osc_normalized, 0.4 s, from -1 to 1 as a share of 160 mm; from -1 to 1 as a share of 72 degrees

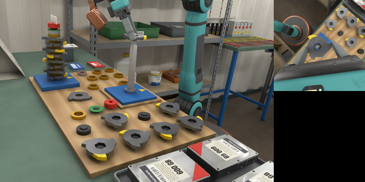R 528 290 1107, -41 18 -89, 40 92 0, 81. Camera 833 1107 1255, -35 -86 -38, -93 35 8

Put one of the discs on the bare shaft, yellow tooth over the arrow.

[-0.007, -0.002, -0.260, 0.000, 0.001, 0.014, -0.21]
